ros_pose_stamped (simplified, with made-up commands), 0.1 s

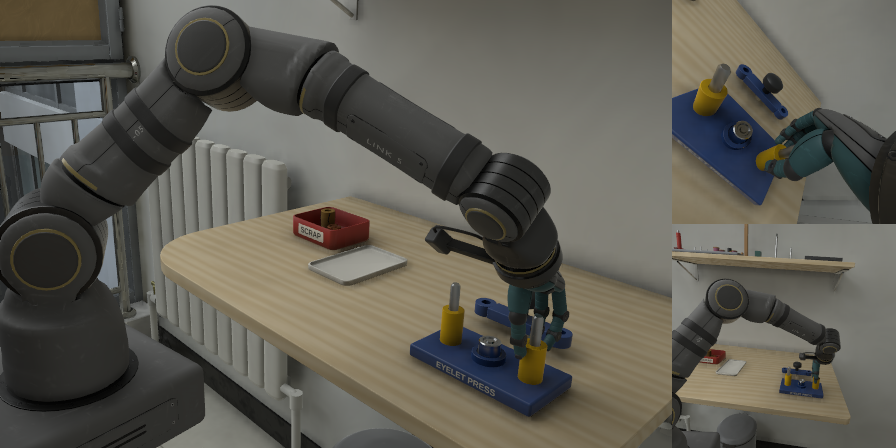R 387 -404 914, -1 -1 -100, 99 -14 0, 25, tips 13 20 105, 18 56 105, 3 58 105. Base. Camera -236 -632 1255, 73 60 -32, 64 -77 2
pose: {position: {x: 0.3871, y: -0.4041, z: 0.9137}, orientation: {x: 0.754, y: 0.657, z: -0.004, w: 0.000}}
gripper: {position: 0.0245}
thumb: {thumb_x: 0.0128, thumb_y: 0.0201, thumb_z: 0.1048}
index: {index_x: 0.0182, index_y: 0.0561, index_z: 0.1053}
middle: {middle_x: 0.0026, middle_y: 0.0583, middle_z: 0.1054}
base: {forward: 0.0000, left: 0.0000, turn_left: 0.000}

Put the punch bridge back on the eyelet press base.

pose: {position: {x: 0.3877, y: -0.4044, z: 0.9514}, orientation: {x: 0.754, y: 0.657, z: -0.004, w: 0.001}}
gripper: {position: 0.0457}
thumb: {thumb_x: 0.0128, thumb_y: 0.0081, thumb_z: 0.1048}
index: {index_x: 0.0182, index_y: 0.0701, index_z: 0.1053}
middle: {middle_x: 0.0026, middle_y: 0.0703, middle_z: 0.1054}
base: {forward: 0.0001, left: 0.0001, turn_left: 0.000}
